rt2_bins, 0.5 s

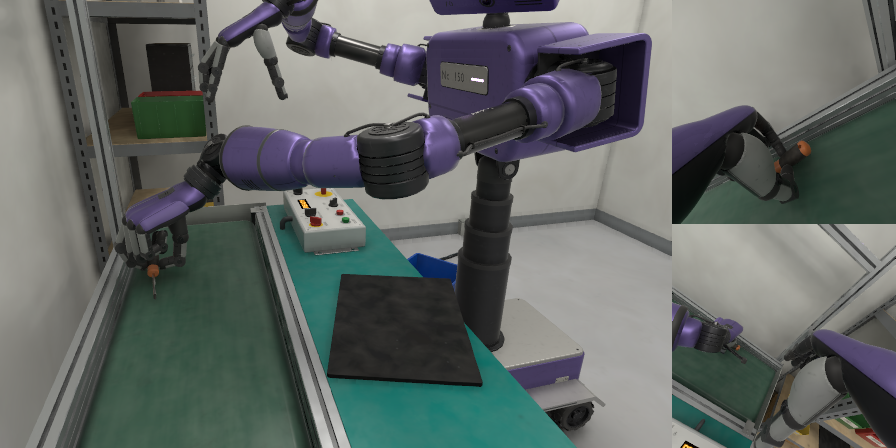R 753 -134 416, 0 0 -100, 100 0 0, 168, tips 26 -19 216, 37 182 218, 7 183 219, -22 184 213, -49 181 180. L 1028 121 26, 16 3 -99, -97 -19 -16, 9, tips 30 -56 195, 31 -106 198, 11 -76 114, -17 -71 102, -38 -71 92. Camera 848 1218 561, -24 -90 -38, -97 25 1

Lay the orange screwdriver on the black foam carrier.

0 128 128 128 128 128 128 0 128 128 128 128 128 128 128 128 128 128 128 128 128 128 128 109 142 178 128 128 128 255 128 122 126 128 133 126 128 125 126 128 126 126 127 127 126
